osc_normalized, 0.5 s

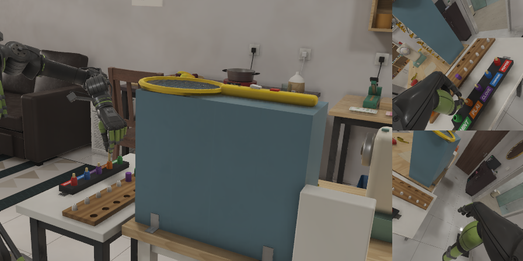R 482 -123 288, 0 0 -100, 100 0 0, 96, tips 15 -12 123, 21 106 124, 4 106 125, -13 107 122, -28 104 102. L 476 275 88, 3 -2 -100, -97 24 -4, 0, tips 15 -36 124, 16 -55 125, 7 -44 67, -10 -42 59, -22 -41 54. Base. Camera 1472 -647 538, -55 79 -27, 81 58 4

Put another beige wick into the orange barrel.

[0.000, 0.000, 0.000, 0.000, 0.000, 0.000, -1.00, 0.000, 0.000, 0.000, 0.000, 0.000, 0.000, 0.000, 0.000, 0.000, 0.000, 0.000, 0.000, 0.000, 0.000, 0.000, 0.003, 0.000, -0.061, 0.000, 0.000, 0.000, 0.99, 0.000, 0.000, 0.000, 0.000, 0.000, 0.000, 0.000, 0.000, 0.000, 0.000, 0.000, 0.000, 0.000, 0.000, 0.000, 0.000, 0.000, 0.000]
